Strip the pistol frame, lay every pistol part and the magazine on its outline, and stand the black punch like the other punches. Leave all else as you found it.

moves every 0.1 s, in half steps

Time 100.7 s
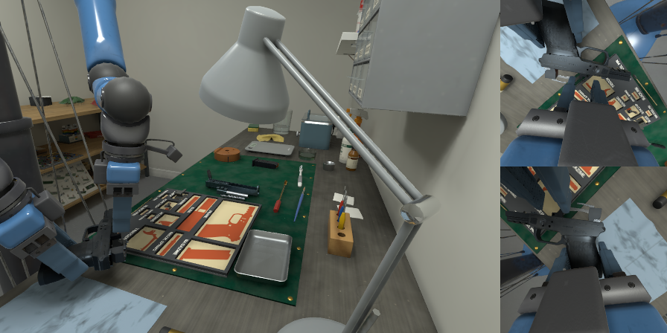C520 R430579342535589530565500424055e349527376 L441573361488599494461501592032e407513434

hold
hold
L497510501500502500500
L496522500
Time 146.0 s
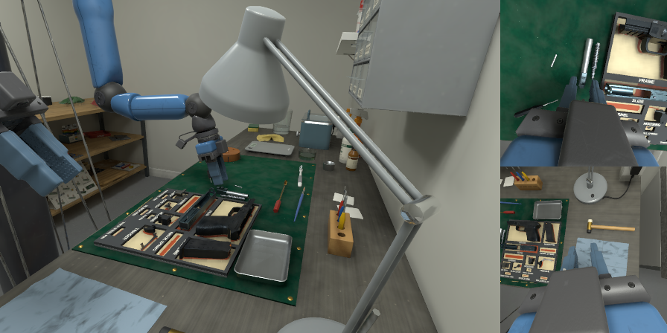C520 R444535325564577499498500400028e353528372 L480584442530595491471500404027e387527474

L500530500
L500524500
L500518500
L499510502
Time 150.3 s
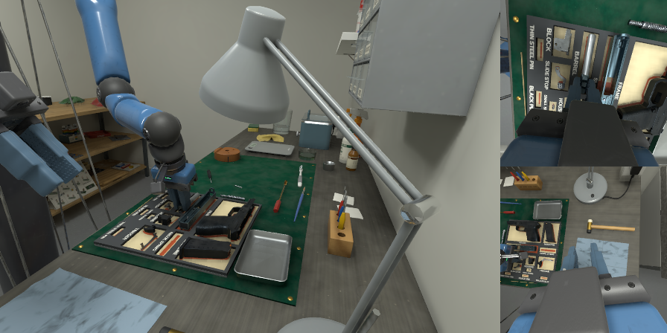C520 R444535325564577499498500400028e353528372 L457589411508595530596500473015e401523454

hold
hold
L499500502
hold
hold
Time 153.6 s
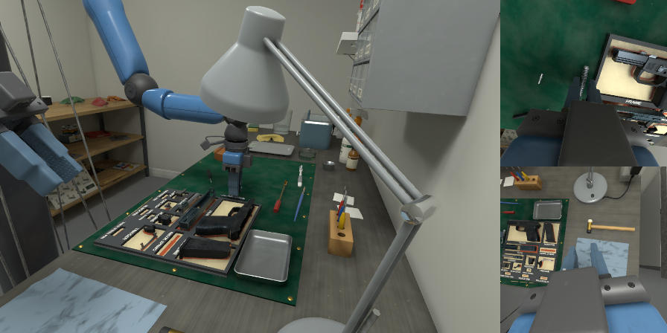C520 R444535325564577499498500400028e353528372 L490589433500600500476500403017e416520462

L500526500
L498518499
hold
hold
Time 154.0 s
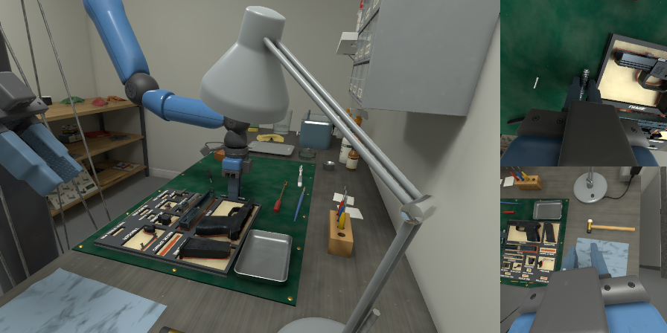C520 R444535325564577499498500400028e353528372 L490592433500600500476500403017e417519462

L500500500500500500483
L500500500
hold
hold
hold
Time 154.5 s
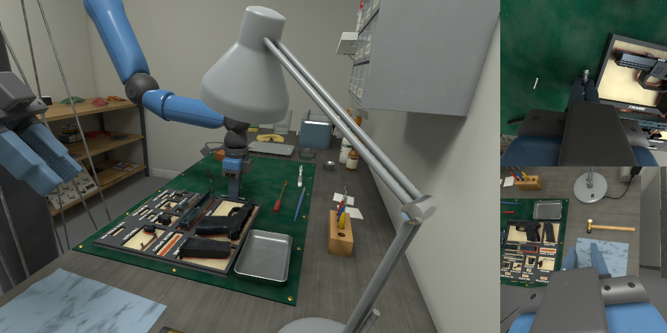C520 R444535325564577499498500400028e353528372 L490592433500600500476500403010e417519462

hold
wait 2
L500482500
L497462496500502500500
L489448481500518500500
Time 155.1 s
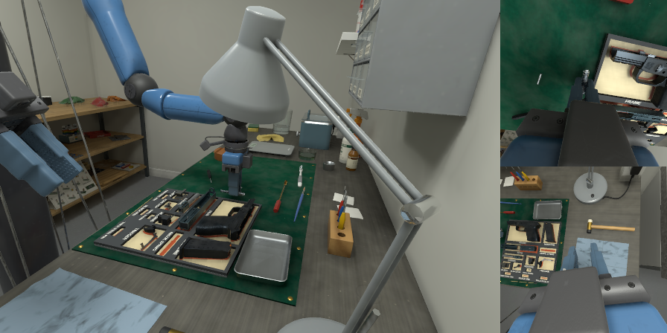C520 R444535325564577499498500400028e353528372 L490586432500600500473500404010e416520462

L480438465500534500500
L471434447500546500500
L465436433502554501500
L460446424502558501500
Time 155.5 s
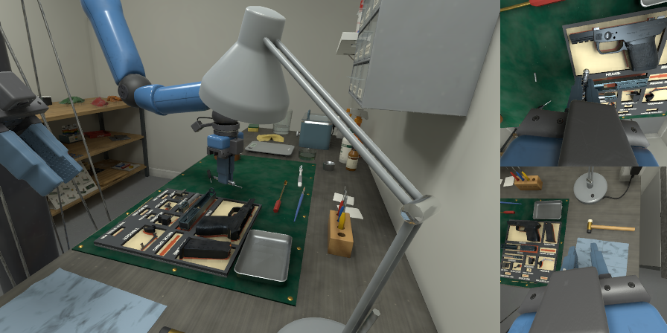C520 R444535325564577499498500400028e353528372 L483572419501600501440501420010e413520459

L457458417499558502500
L455472412499556502500
L454486409500556500500
L453502408500558500500
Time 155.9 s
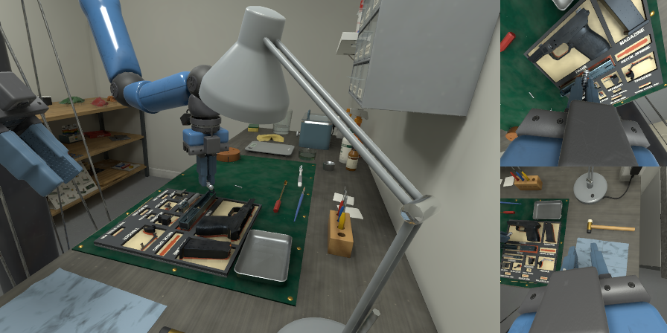C520 R444535325564577499498500400028e353528372 L473567400501600501411501454010e412519451

L453516411499558502500
L454530414499556502500
L459542418498556499500
L463556427498556499500
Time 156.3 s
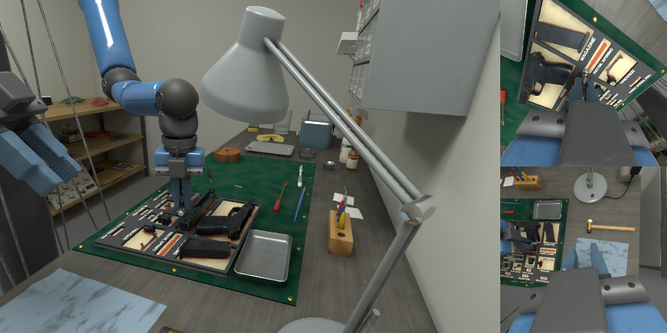C520 R444535325564577499498500400028e353528372 L464575381501600501400501497010e411516442

L468562439498552499500
L476554454498540499500
L483542471498528499500
L491522487500516500500
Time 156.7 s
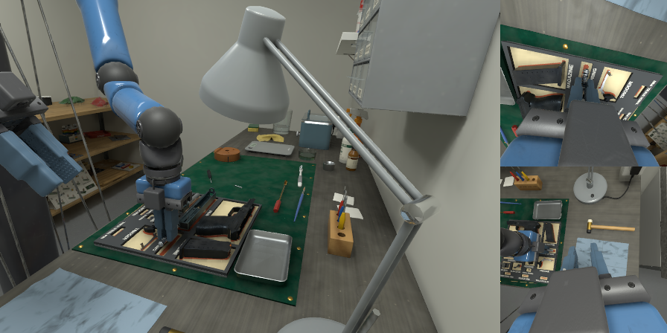C520 R444535325564577499498500400028e353528372 L459587372501600500403501525010e412512435

hold
hold
L502500501
hold
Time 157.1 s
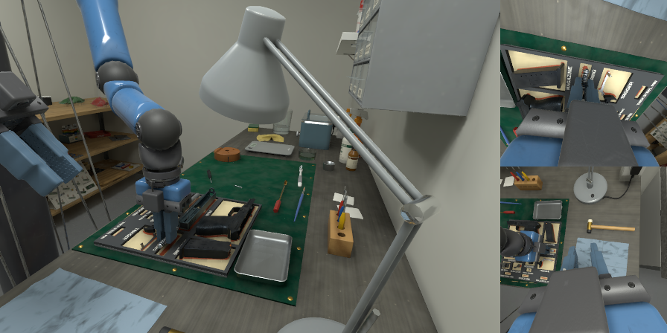C520 R444535325564577499498500400028e353528372 L459587371501600500403501526010e412512434

hold
hold
L501506503497500501500
L503514504
L503516504
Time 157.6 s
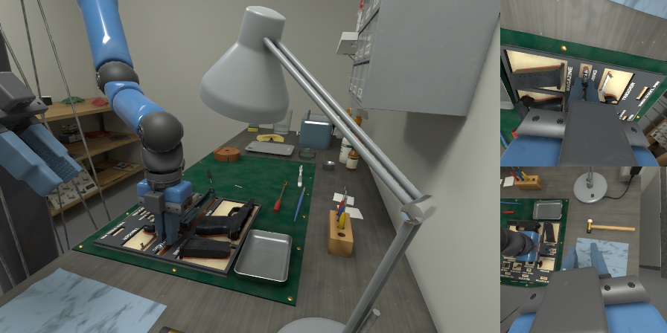C520 R444535325564577499498500400028e353528372 L459588372500600499403501526010e412512435

L502512501500498500510
L500506500500498500508
hold
hold
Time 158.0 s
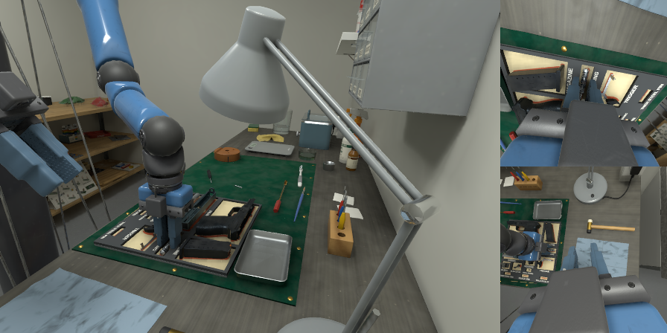C520 R444535325564577499498500400028e353528372 L459590372500600499403501525020e413511434

hold
hold
hold
hold
L499482502
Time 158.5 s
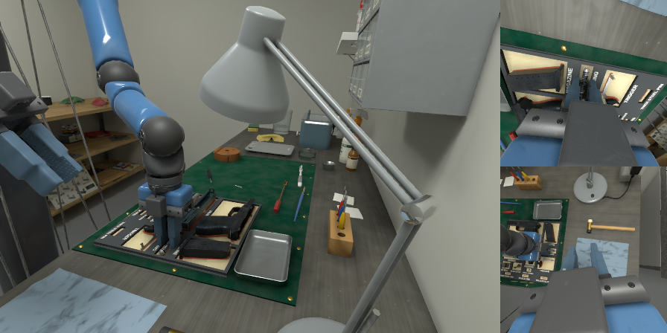C520 R444535325564577499498500400028e353528372 L459590372500600499403500525018e413512434

L503464508500498500504
L518464536500480500500
L531472567500462500500
L539478587500456500500
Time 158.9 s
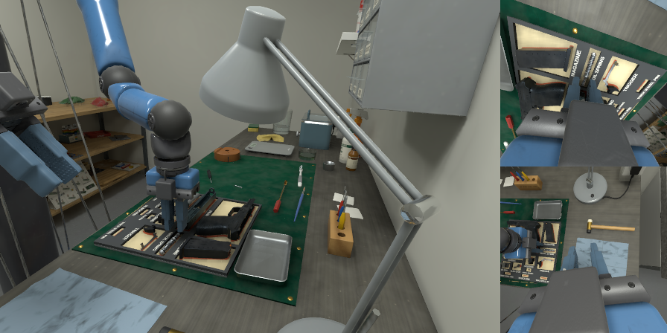C520 R444535325564577499498500400028e353528372 L463583380501600499401501510020e411515441

L543482596500456500500
L546488600502458501500
L546492600502460501500
L546494600500462500500
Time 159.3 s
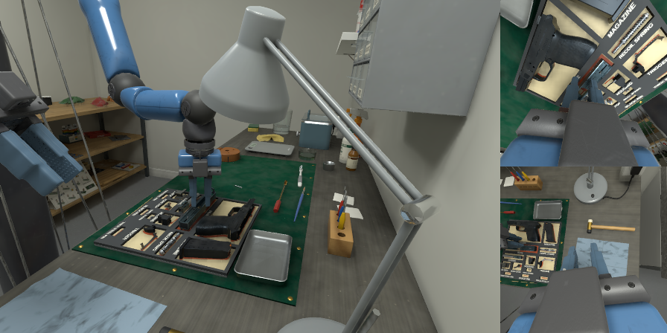C520 R444535325564577499498500400028e353528372 L473580402500600499402500478022e410520452

L546496600500462500500
L544500599502464501500
L544504599502464501500
L546506600501462498500
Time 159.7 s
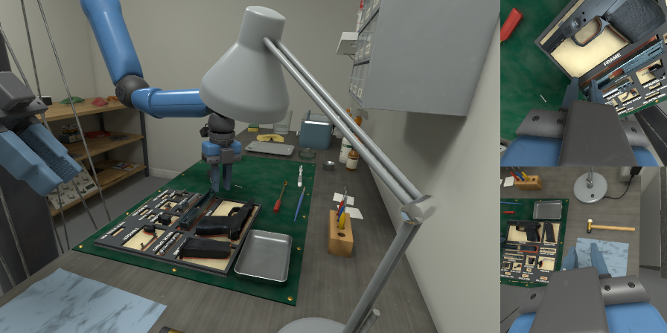C520 R444535325564577499498500400028e353528372 L483580424500600499413499451022e411521461

L547508598501460498500
L545512597502456501500
L542514593502454501500
L533514575501462498500
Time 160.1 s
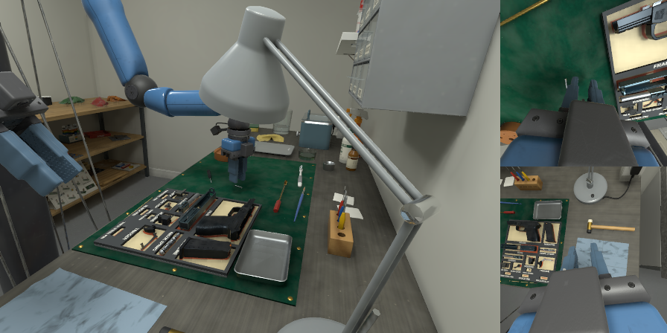C520 R444535325564577499498500400028e353528372 L492582446500600499434500425022e415521467

L523512552501472498500
L513506527500484500500
hold
hold
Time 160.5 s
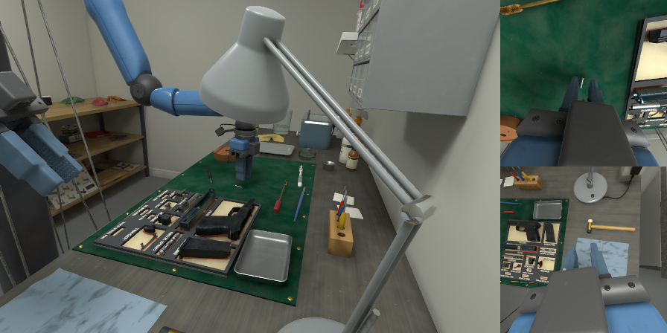C520 R444535325564577499498500400028e353528372 L496584453500600499445499416022e417520469

hold
hold
hold
L500512500
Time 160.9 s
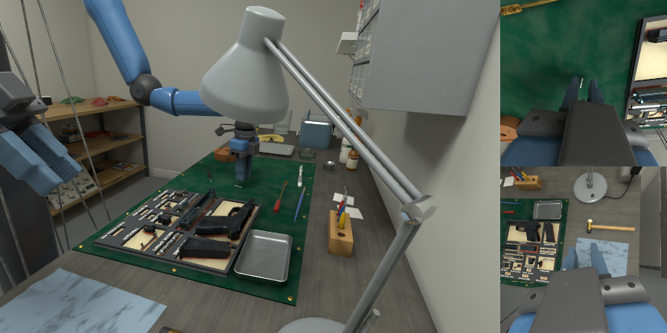C520 R444535325564577499498500400028e353528372 L496584453500600499445500417022e417520469

L500524500503502499500
L500530500
L500530500
L500526500
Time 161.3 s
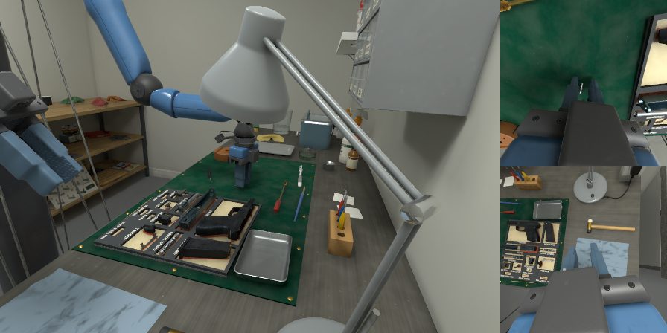C520 R444535325564577499498500400028e353528372 L496590453500600501444501417022e418520468

L500518500
L499508502
hold
L500500500
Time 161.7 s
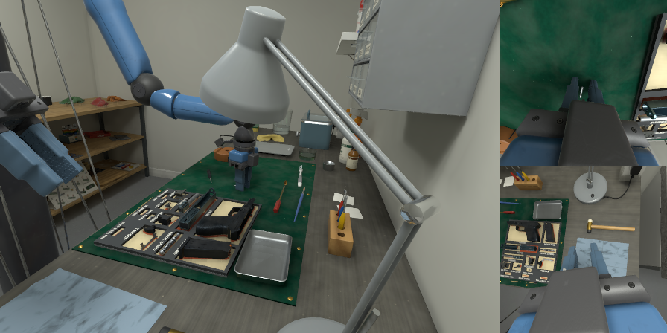C520 R444535325564577499498500400028e353528372 L496593453501600501444501417022e418520468

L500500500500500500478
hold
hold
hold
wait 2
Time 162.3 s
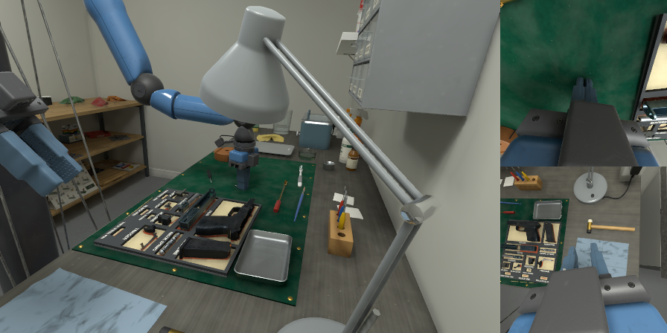C520 R444535325564577499498500400028e353528372 L496593453501600501444501417003e418520468

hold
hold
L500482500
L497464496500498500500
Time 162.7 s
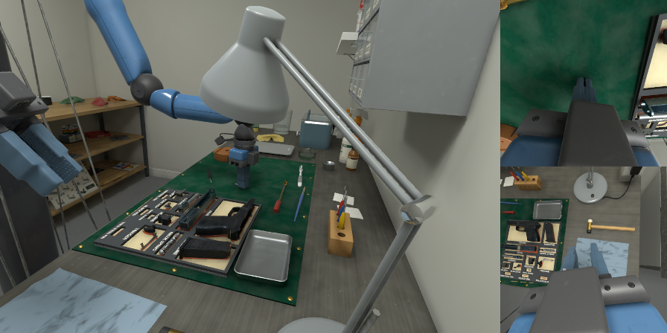C520 R444535325564577499498500400028e353528372 L496590453501600501444501417003e418520468

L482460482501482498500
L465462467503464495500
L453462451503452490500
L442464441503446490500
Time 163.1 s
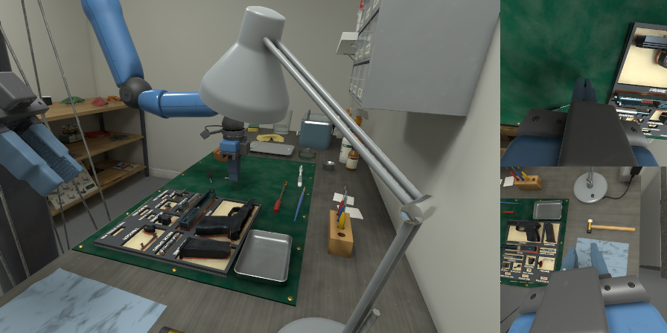C520 R444535325564577499498500400028e353528372 L488582445506600503471505404003e410523467

L434470435505444491500
L432476431505446491500
L432482431503448490500
L432488431502450492500
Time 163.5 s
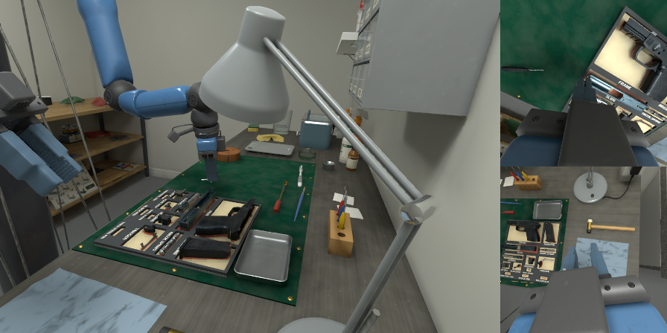C520 R444535325564577499498500400028e353528372 L472576429511599510512509401003e399525466

L430492430502450492500
L430496430502450492500
L431500429502452492500
L428504430504452493500
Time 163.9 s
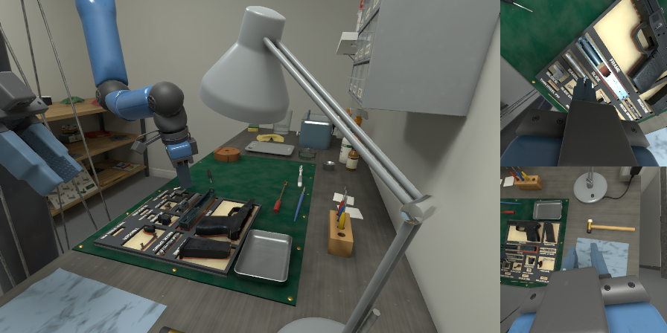C520 R444535325564577499498500400028e353528372 L457576413512598517548509413003e395526462

L430508430502450492500
L430512430502448492500
L429518432502446492500
L431522433503446490500
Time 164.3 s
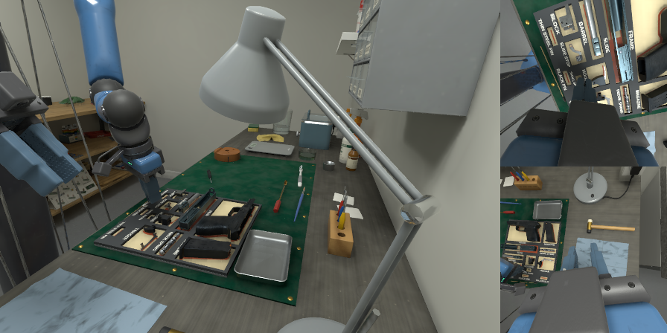C520 R444535325564577499498500400028e353528372 L441579398511596524579506439003e395524454

L437528439503446490500
L444530447502446492500
L456526459501456494500
L472520472500470496500
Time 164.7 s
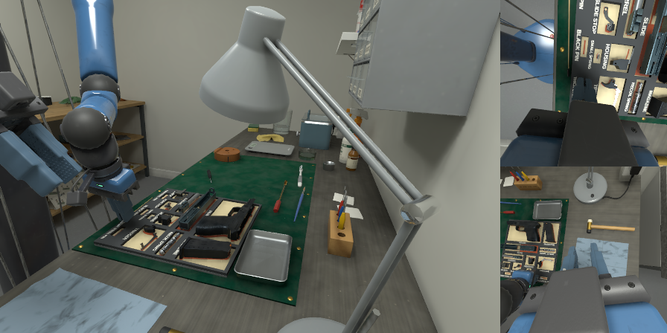C520 R444535325564577499498500400028e353528372 L430585387508595530595502470003e395521444

L487510486501484498500
L496502495500494500500
hold
hold
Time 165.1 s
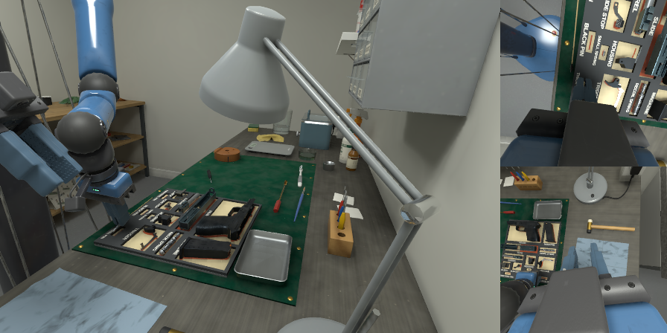C520 R444535325564577499498500400028e353528372 L429586386506595530597501475003e395520442

hold
L500506500
L500512500498502499500
L500512500
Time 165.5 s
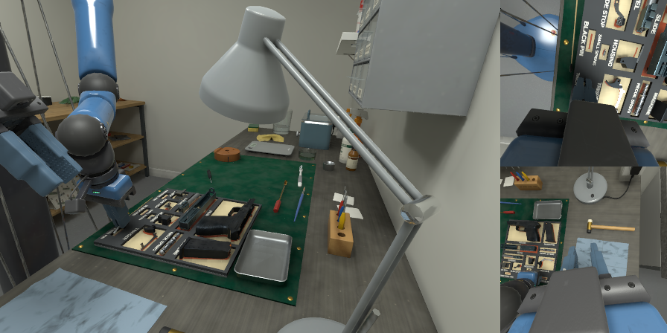C520 R444535325564577499498500400028e353528372 L429588386507595530597501474003e395520442

L499510502500500500510
L500506500500500500508
hold
hold
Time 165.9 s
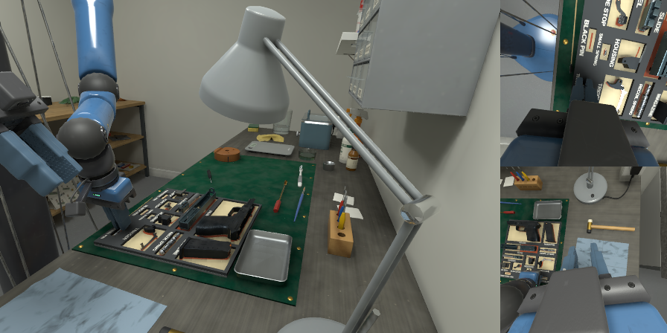C520 R444535325564577499498500400028e353528372 L429589386507595530597501474012e395520442

hold
hold
hold
hold
L499482502
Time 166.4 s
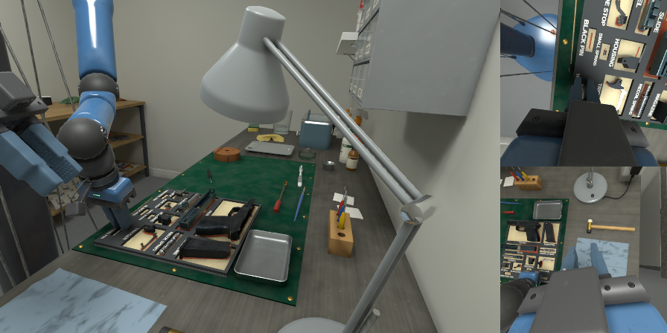C520 R444535325564577499498500400028e353528372 L429589386507595530597501474011e395520442

L503464508500498500500
L514466534498486499503
L529476562495472497500
L539482583493466496500
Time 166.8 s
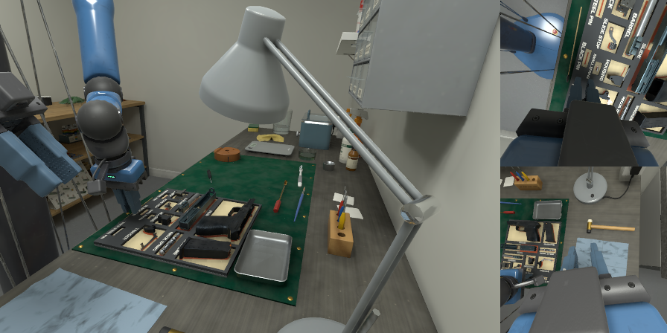C520 R444535325564577499498500400028e353528372 L433582395504596528599499488014e395523449

L542484593495464497500
L543488596496466498500
L544490594496468498500
L545490593496468498500
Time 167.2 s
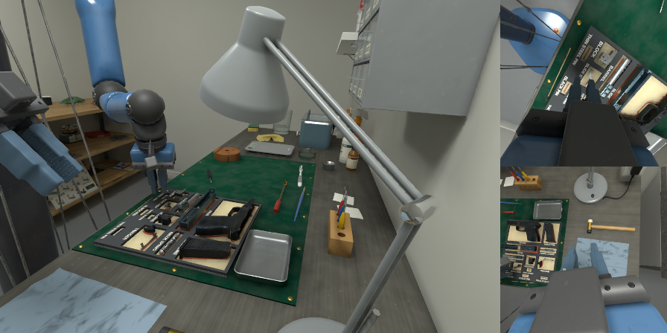C520 R444535325564577499498500400028e353528372 L443579417498597524599498514014e392526462

L544492594496470498500
L544494594498472499500
L546494595498472499500
L546496595498472499500
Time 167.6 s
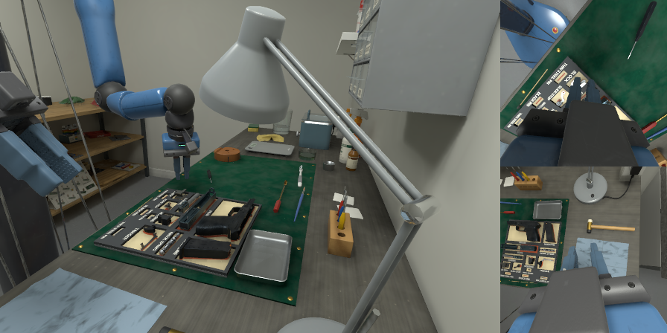C520 R444535325564577499498500400028e353528372 L452578438494598520593499536014e390527470

L546496595501474498500
L546498595501474498500
L546498595500474500500
L546500595500474500500
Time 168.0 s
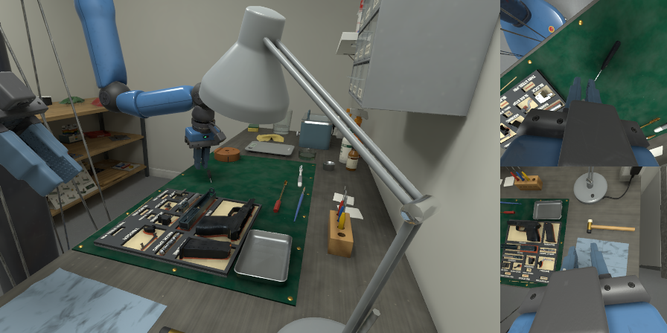C520 R444535325564577499498500400028e353528372 L462577459490598517584499555014e391527472

L546500595500474500500
L546500595500474500500
L546502595500472500500
L547502596502472501500
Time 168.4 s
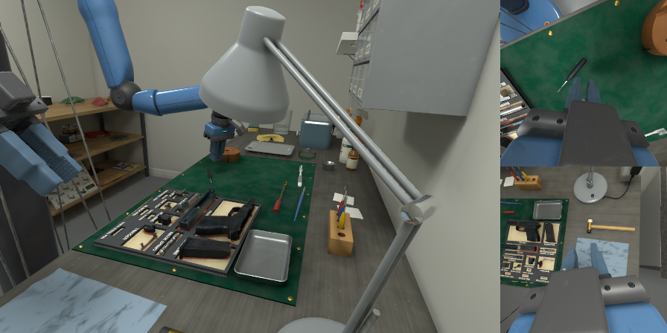C520 R444535325564577499498500400028e353528372 L472577480486598514570500571014e399526475

L547502596502472501500
L547504596501472503500
L547506596501470503500
L546506595504470502500
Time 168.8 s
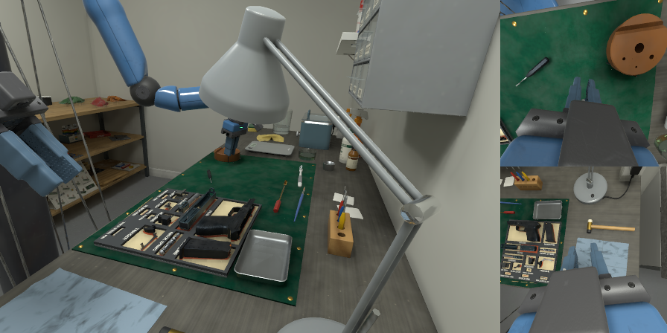C520 R444535325564577499498500400028e353528372 L482579502481598510552501585014e412522481

L546508595504470502500
L547510593503466504500
L542510589503462504500
L533508571504468502500
